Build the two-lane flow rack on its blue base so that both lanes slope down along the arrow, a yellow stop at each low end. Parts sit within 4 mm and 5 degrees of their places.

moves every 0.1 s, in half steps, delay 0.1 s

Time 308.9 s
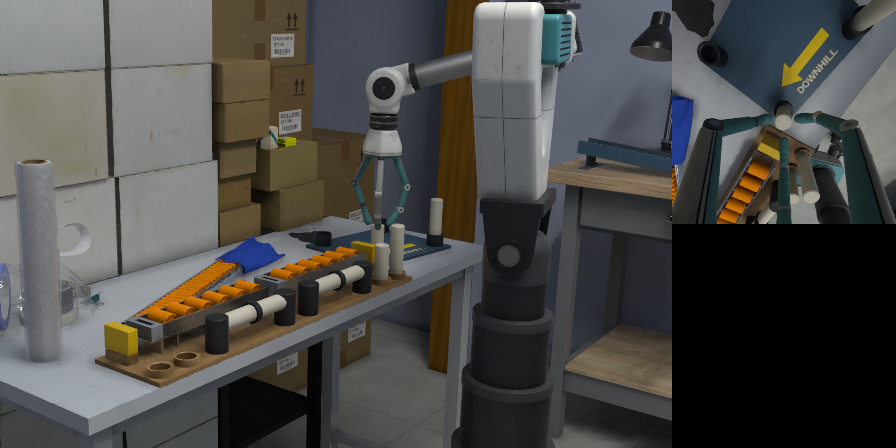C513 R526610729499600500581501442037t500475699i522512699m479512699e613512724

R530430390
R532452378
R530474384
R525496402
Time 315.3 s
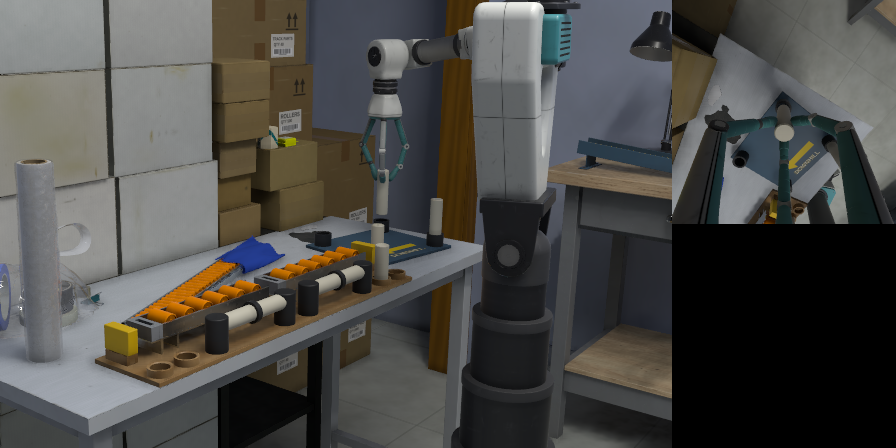C513 R531600797501600500581499441023t500482698i515509699m485509699e589512728

hold
hold
hold
R502494494
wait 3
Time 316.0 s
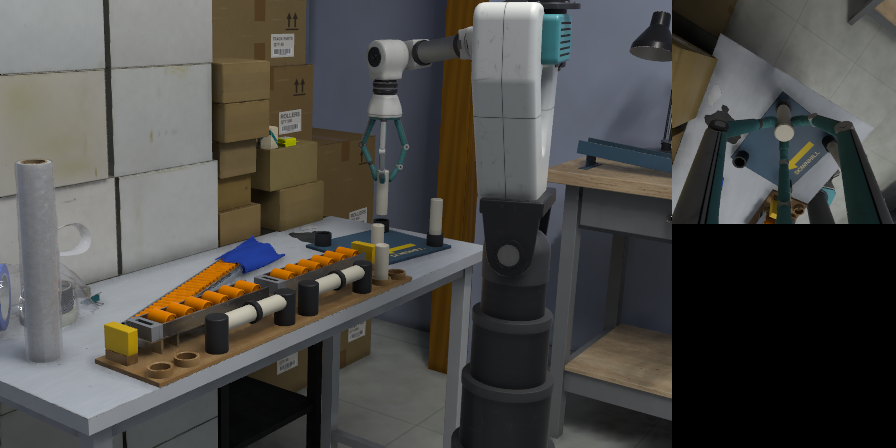C513 R531600796501600500581500441023t500482698i515509699m485509699e589512728

R502500494
R502504494498498500500t500511497m516489494
R502510494
R502514496
R502520496
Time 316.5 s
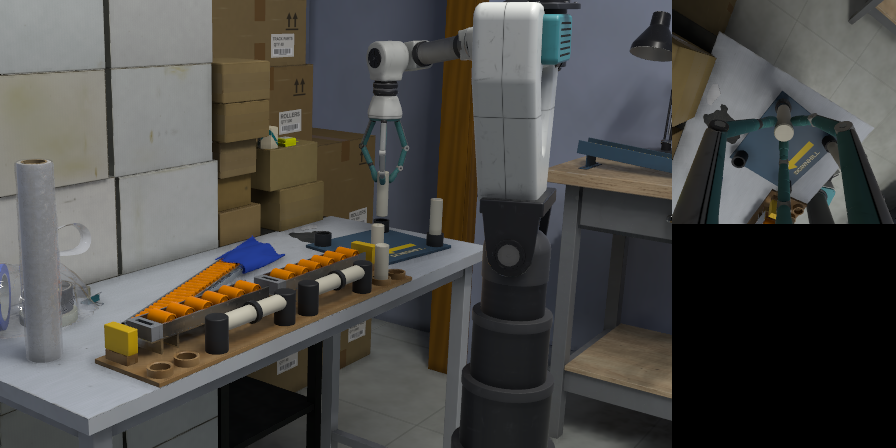C513 R531601796501600500581499442023t500482699i515509699m485508699e588512728

R502524496
R502526494
R502528496
R502528496
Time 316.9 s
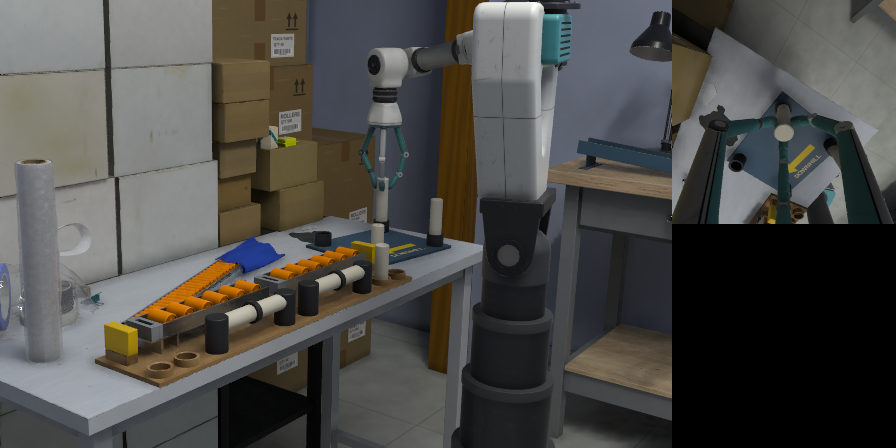C513 R531606796501600499581499442023t500482699i515509699m484508699e587513728

R502528496
R500518494
hold
hold
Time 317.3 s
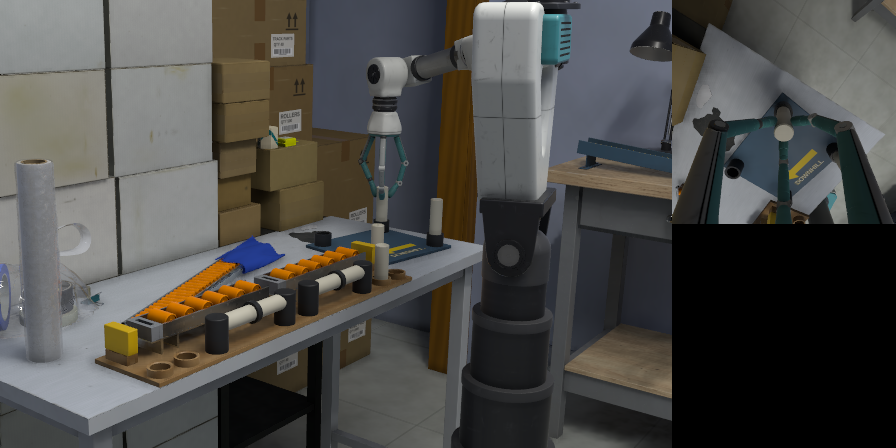C513 R531611796501600499581499442023t500482699i515509699m484508699e586515728

hold
hold
R502482496
R502466496i485490494m517491494
R502450496
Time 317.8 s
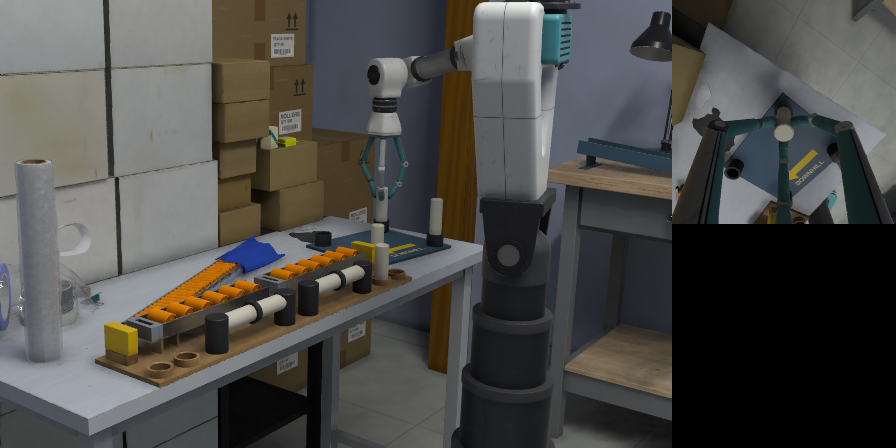C513 R531611796501600500581499442023t500482699i515509699m484508699e586515728

R502444494
R502450494
R502460496
R502474496
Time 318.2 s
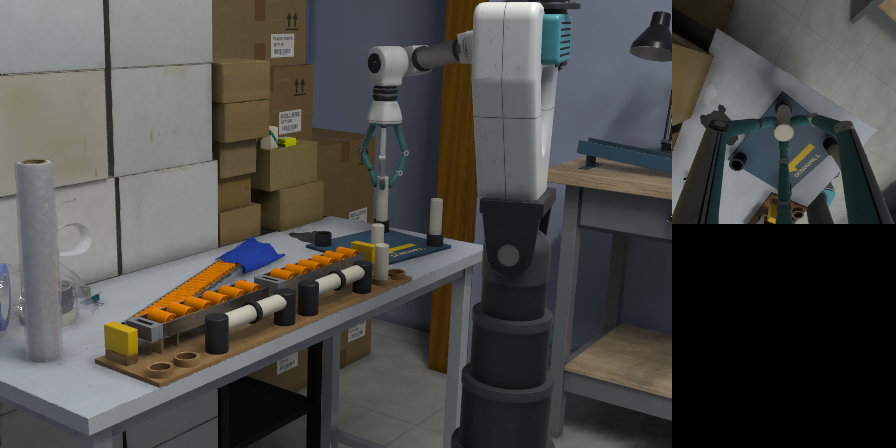C513 R531603796501600500581499442023t500482699i515508699m485509699e588513728

hold
hold
hold
R500500500492502502500
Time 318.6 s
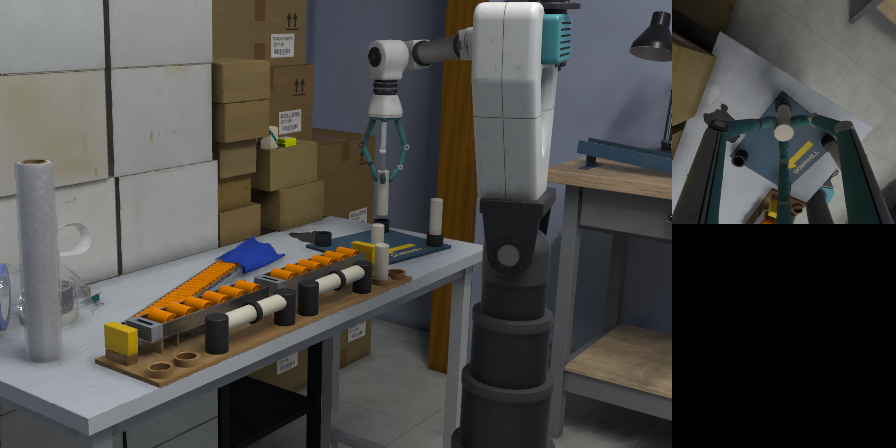C513 R531600796501600500581499442023t500482699i515508699m485509699e589512728

R500504504484502502500
R500508506486502502500
R500512502
R502516496i484491494m516490494
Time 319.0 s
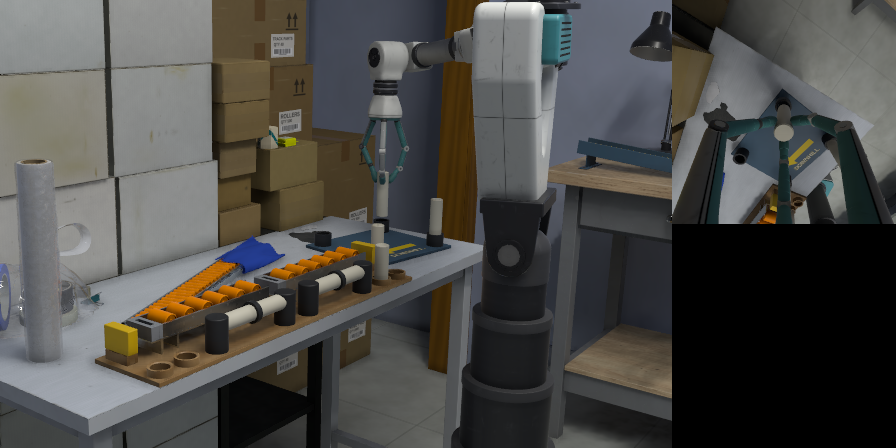C513 R531601797500600493581496441023t500482699i515508699m485509699e583514729

R504520494
R502524494
R502526496
R502534494
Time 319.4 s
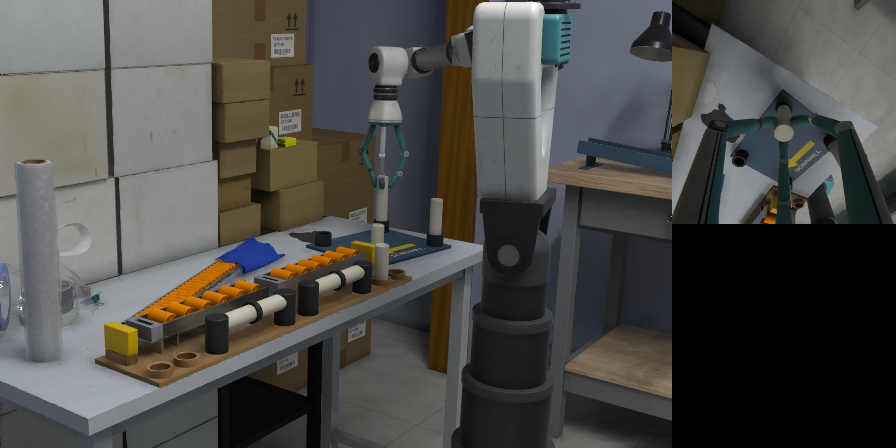C513 R531604797500600492581496441022t500482699i515509699m485508699e581515728

R502540494t500513496m515491494
R500538494
Rm513493496
hold
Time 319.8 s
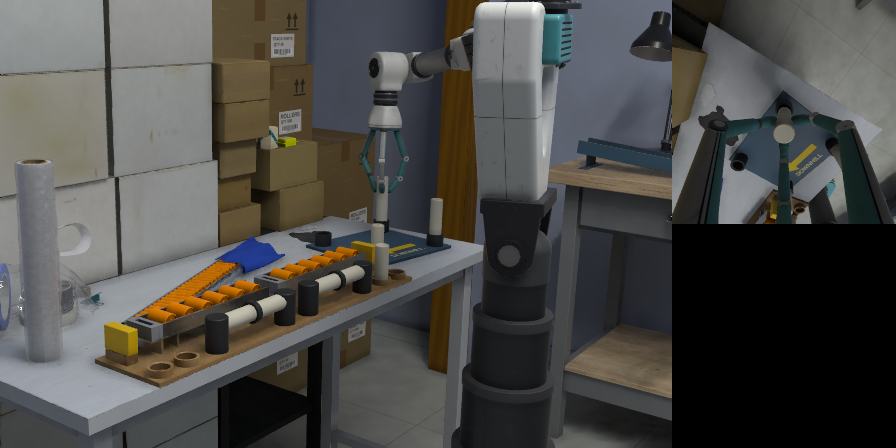C513 R531608798499600493581496441022t500482698i517509698m488507697e579517728

R502516492
hold
hold
R502496490
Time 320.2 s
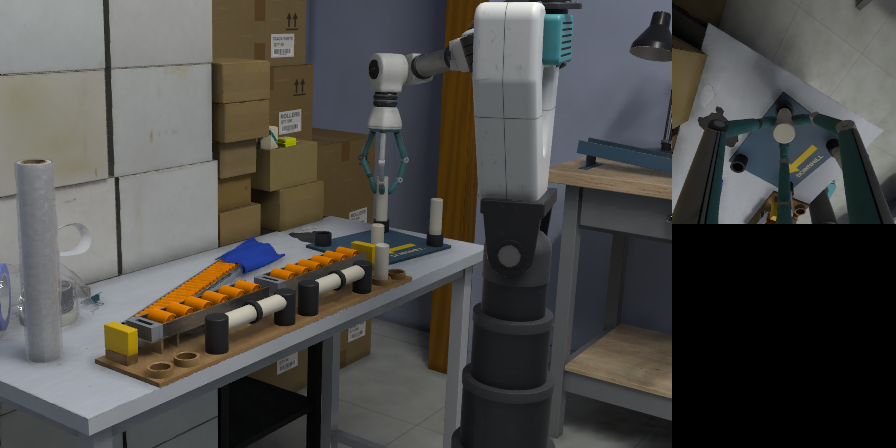C513 R531608798499600493580496441022t500482698i517509698m489507697e579518728

R502480490
R502474492
R504472494m514491495
R502476494
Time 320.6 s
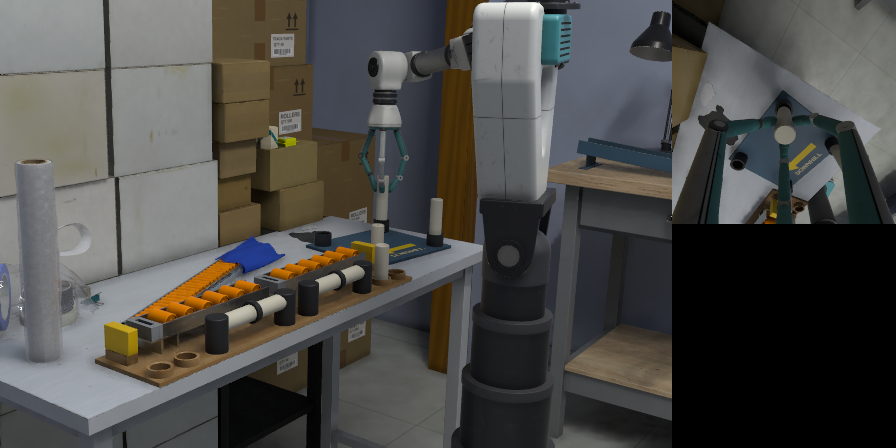C513 R531606797500600492581495441022t500482698i516511699m487508698e580516728

hold
Rt500512497i484488494m515492494
R502494494
hold
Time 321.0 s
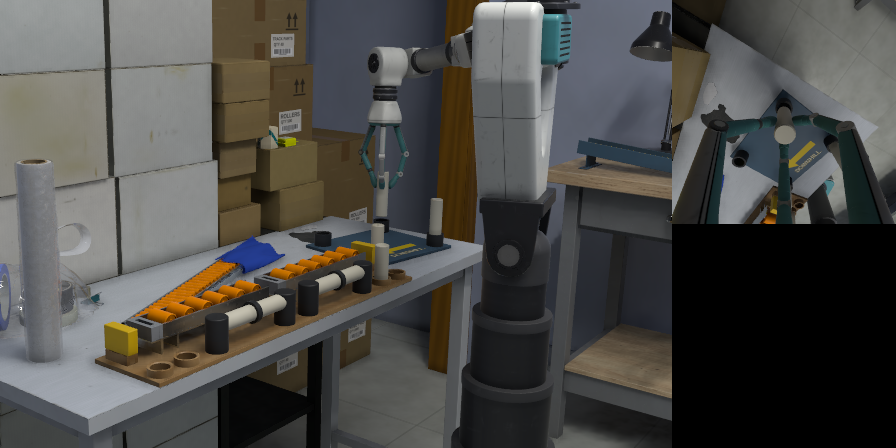C513 R531605797500600492581495441022t500482699i517510699m487508698e581515728

hold
hold
R500496490506500498500
R500496484510500498500
R500500484510500498500
